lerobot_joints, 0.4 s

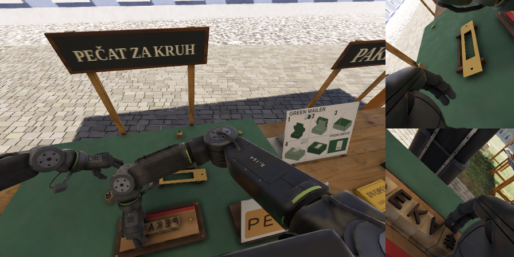R joints 69 -7 -103 87 108 -76 -90, 237 130 48, -2 0 -100, -100 0 2, 39, tips 13 14 104, 20 65 105, 5 65 105, -8 35 49, -19 35 45. L joints 98 73 -120 116 107 -37 -42, 424 240 112, 0 0 -100, -36 93 0, 40, tips 13 -13 104, 20 -66 105, 5 -65 105, -8 -33 56, -18 -32 50. Torso joints 801. Base. Camera 132 -12 612, 68 -13 -73, -19 -98 0
{"right_j1.pos": 69.1, "right_j2.pos": -7.0, "right_j3.pos": -102.9, "right_j4.pos": 87.2, "right_j5.pos": 107.9, "right_j6.pos": -76.3, "right_j7.pos": -89.6, "right_grip.pos": 48, "right_thumb_x.pos": 12.6, "right_thumb_y.pos": 13.9, "right_thumb_z.pos": 104.3, "right_index_x.pos": 19.7, "right_index_y.pos": 65.1, "right_index_z.pos": 105.3, "right_middle_x.pos": 5.4, "right_middle_y.pos": 65.0, "right_middle_z.pos": 105.4, "right_ring_x.pos": -8.4, "right_ring_y.pos": 34.5, "right_ring_z.pos": 49.1, "right_little_x.pos": -18.5, "right_little_y.pos": 34.6, "right_little_z.pos": 44.7, "left_j1.pos": 97.7, "left_j2.pos": 73.3, "left_j3.pos": -120.4, "left_j4.pos": 115.8, "left_j5.pos": 107.1, "left_j6.pos": -36.8, "left_j7.pos": -42.0, "left_grip.pos": 50, "left_thumb_x.pos": 12.8, "left_thumb_y.pos": -12.7, "left_thumb_z.pos": 104.4, "left_index_x.pos": 19.9, "left_index_y.pos": -65.7, "left_index_z.pos": 105.3, "left_middle_x.pos": 5.4, "left_middle_y.pos": -65.4, "left_middle_z.pos": 105.3, "left_ring_x.pos": -8.4, "left_ring_y.pos": -33.3, "left_ring_z.pos": 55.6, "left_little_x.pos": -17.7, "left_little_y.pos": -32.5, "left_little_z.pos": 49.7, "t1.pos": 801.1, "forward.pos": 0.0, "left.pos": 0.0, "turn_left.pos": 0.0}

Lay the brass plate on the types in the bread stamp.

{"right_j1.pos": 69.8, "right_j2.pos": -6.7, "right_j3.pos": -102.2, "right_j4.pos": 88.4, "right_j5.pos": 108.4, "right_j6.pos": -76.7, "right_j7.pos": -88.8, "right_grip.pos": 50, "right_thumb_x.pos": 12.7, "right_thumb_y.pos": 13.6, "right_thumb_z.pos": 104.3, "right_index_x.pos": 19.8, "right_index_y.pos": 66.1, "right_index_z.pos": 105.2, "right_middle_x.pos": 5.4, "right_middle_y.pos": 66.0, "right_middle_z.pos": 105.3, "right_ring_x.pos": -8.3, "right_ring_y.pos": 33.8, "right_ring_z.pos": 54.0, "right_little_x.pos": -17.5, "right_little_y.pos": 33.6, "right_little_z.pos": 48.7, "left_j1.pos": 97.7, "left_j2.pos": 73.3, "left_j3.pos": -120.4, "left_j4.pos": 115.8, "left_j5.pos": 107.1, "left_j6.pos": -36.8, "left_j7.pos": -41.9, "left_grip.pos": 50, "left_thumb_x.pos": 12.9, "left_thumb_y.pos": -13.2, "left_thumb_z.pos": 104.5, "left_index_x.pos": 19.8, "left_index_y.pos": -65.3, "left_index_z.pos": 105.3, "left_middle_x.pos": 5.4, "left_middle_y.pos": -64.8, "left_middle_z.pos": 105.2, "left_ring_x.pos": -8.5, "left_ring_y.pos": -33.4, "left_ring_z.pos": 55.8, "left_little_x.pos": -17.5, "left_little_y.pos": -32.5, "left_little_z.pos": 49.1, "t1.pos": 801.1, "forward.pos": 0.0, "left.pos": 0.0, "turn_left.pos": 0.0}
